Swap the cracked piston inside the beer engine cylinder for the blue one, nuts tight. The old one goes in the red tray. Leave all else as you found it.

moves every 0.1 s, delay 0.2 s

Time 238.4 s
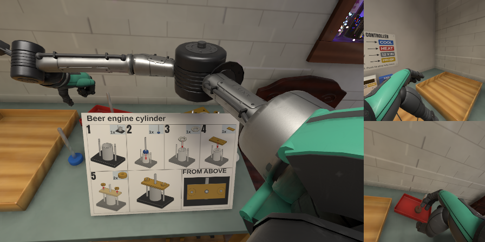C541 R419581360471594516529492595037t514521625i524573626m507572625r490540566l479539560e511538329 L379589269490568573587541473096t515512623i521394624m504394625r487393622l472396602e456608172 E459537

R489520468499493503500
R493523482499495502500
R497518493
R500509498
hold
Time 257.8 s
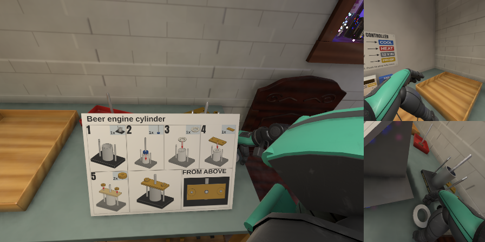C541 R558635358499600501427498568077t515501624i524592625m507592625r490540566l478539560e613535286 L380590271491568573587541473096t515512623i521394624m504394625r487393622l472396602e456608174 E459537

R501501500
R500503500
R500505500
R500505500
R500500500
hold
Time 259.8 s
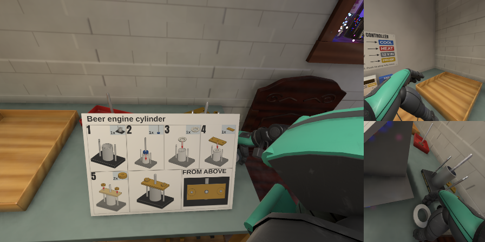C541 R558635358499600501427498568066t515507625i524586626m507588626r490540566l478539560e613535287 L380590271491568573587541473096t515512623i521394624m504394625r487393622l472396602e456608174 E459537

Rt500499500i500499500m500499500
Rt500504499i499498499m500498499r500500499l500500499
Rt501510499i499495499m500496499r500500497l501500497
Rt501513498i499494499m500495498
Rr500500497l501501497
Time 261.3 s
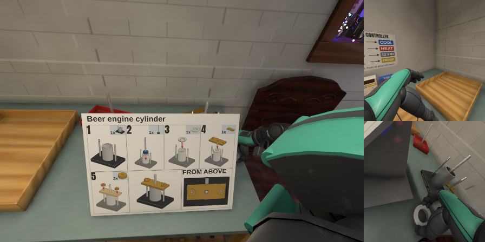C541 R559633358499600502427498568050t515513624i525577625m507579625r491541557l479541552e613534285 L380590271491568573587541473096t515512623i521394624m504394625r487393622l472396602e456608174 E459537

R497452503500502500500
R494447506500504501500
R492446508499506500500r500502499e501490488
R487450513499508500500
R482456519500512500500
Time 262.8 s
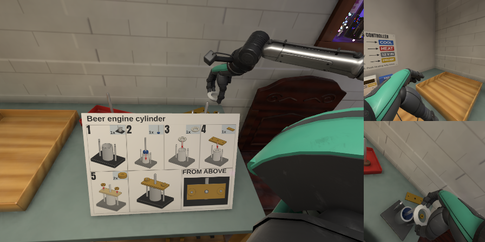C541 R534581382499600502477498597050t515514624i525577625m507579625r490543556l478542551e605529302 L380590271491568573587541473096t515512623i521394624m504394625r487393622l472396602e456608174 E459537

R499529501
R501529499
R501529499
R500529500
R500527500t502514499i498494500
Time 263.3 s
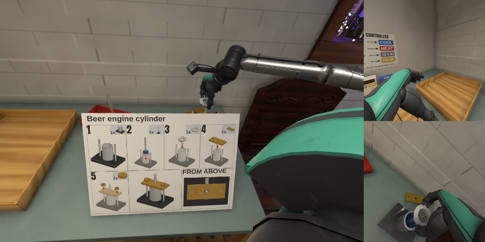C541 R530593387500600502487498599050t515514624i525577625m507579625r490543556l478542551e600532310 L380590271491568573587541473096t515512623i521394624m504394625r487393622l472396602e456608174 E459537

R500522499
R500514499
R500506499
hold
R500500500
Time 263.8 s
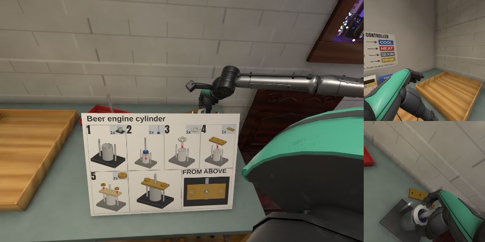C541 R530605386500600502487498599050t516514625i524578626m506579625r490543556l478542551e599534311 L380590271491568573587541473096t515512623i521394624m504394625r487393622l472396602e456608174 E459537

hold
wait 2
R501501500497500500500
R501502501493500499500t500514498i499493499
R501503502492500499500
R501504502492500499500
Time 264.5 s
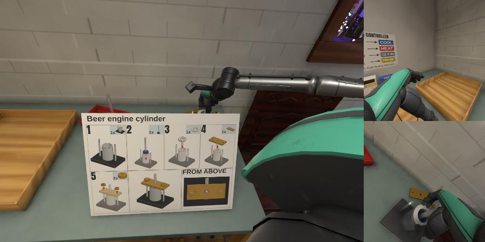C541 R530606386500600501487499599050t516514625i523578626m506579625r490543556l478542551e599534312 L380590271491568573587541473096t515512623i521394624m504394625r487393622l472396602e456608174 E459537

R500504501
R500503501498500500500
R500504500
R500505501t499514498m500495500
hold
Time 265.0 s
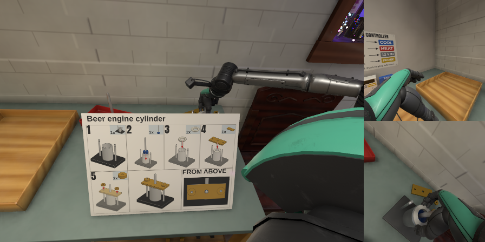C541 R530607387501600490487510599050t516513625i523577626m506578625r490543556l478542551e597536314 L380590271491568573587541473096t515512623i521394624m504394625r487393622l472396602e456608174 E459537

R500504502
R500504502501500500500
R500505501502500500500
R500503500504500500500
R501502499505500501500
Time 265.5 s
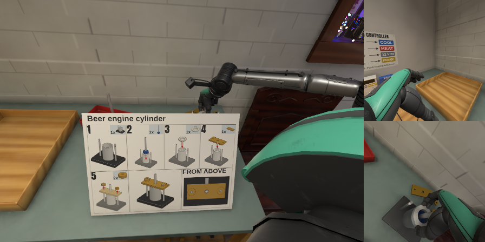C541 R530606392501600491488509599050t515512624i523576626m506578625r490543556l478542551e596535318 L380588276491568573587541473096t515512623i521394624m504394625r487393622l472396602e456606178 E459537

hold
hold
hold
Rt500507500i500497500m500498500
R501501500t500501500i500501500m500500501
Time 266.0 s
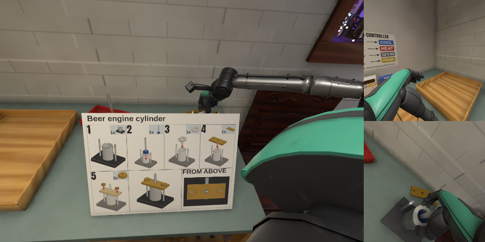C541 R530607392500600497487503599050t515512624i523577626m506578625r490543556l478542551e597534317 L380588276491568573587541473096t515512623i521394624m504394625r487393622l472396602e456606178 E459537

Rt500499500m500501500
Rt500499500i500502500m500502500
Rt500498500i500502500m500503500
Rt500498500i500503500m500503500
Rt500492500i500510500m500509500r500498504l500499503
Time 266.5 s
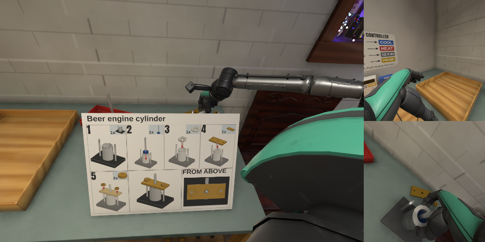C541 R530607391500600497487503599054t515510624i524578626m506580625r490543556l478542551e597534317 L380588276491568573587541473096t515512623i521394624m504394625r487393622l472396602e456606178 E459537

Rt500490500i500513500m500511500r500499504
Rt500493500r500498507l501498506
hold
Rr500500504l500500503
Rr500500502l500500502
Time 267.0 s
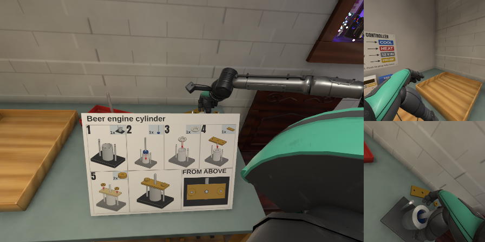C541 R530609388500600496487504599075t515501625i524591626m506591626r490541560l478540554e597536313 L380590271491568573587541473096t515512623i521394624m504394625r487393622l472396602e456608174 E459537

R500495500r500500502l500500502
R500487500t500501500l501499502
R500482500r500500502
R500481500r500499501
R500486500
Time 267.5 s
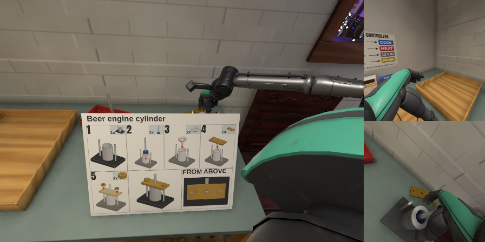C541 R530607388500600497487503599077t515501624i524592626m506592626r490541565l479539559e598535313 L380590271491568573587541473096t515512623i521394624m504394625r487393622l472396602e456608174 E459537

R500493500
R500498500
hold
hold
hold
R500489500
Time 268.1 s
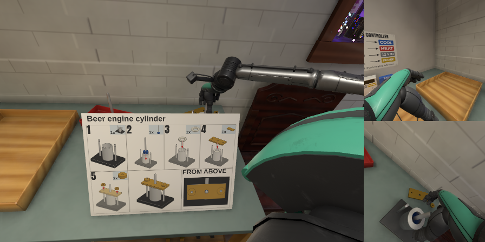C541 R530601388500600497487503599076t515501624i524592626m506592625r490540566l479539560e599534312 L380590271491568573587541473096t515512623i521394624m504394625r487393622l472396602e456608174 E459537

R500477500
R499464502501499500500
R498459507503497500500
R498470518507494500500
R497487529511490500500
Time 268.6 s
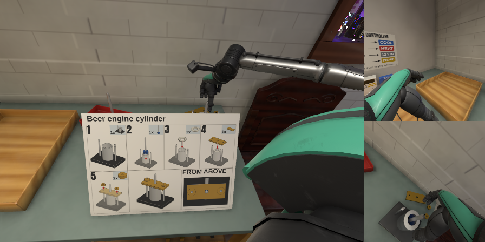C541 R530590388500600498486502599076t515501624i524592626m506592626r490540566l479539560e599533311 L380590271491568573587541473096t515512623i521394624m504394625r487393622l472396602e456608174 E459537

R496502537512488500500
R495509541510487501500
R495518543503486500500
R495527542497487499500
R496536537495489499500e470519525
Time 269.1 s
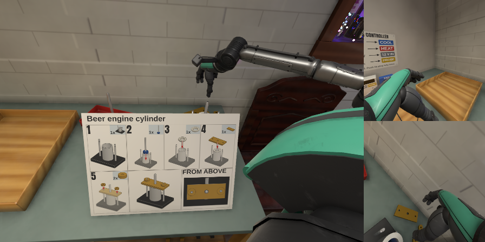C541 R528587406499599514467487594076t515501624i524592626m506592625r490540566l479539559e597535314 L380590271491568573587541473096t515512623i521394624m504394625r487393622l472396602e456608174 E459537

R497543530495491499500e470517521
R498546522496493499500
R498551514496495499500
R499549509498497500500
R500545507499498500500
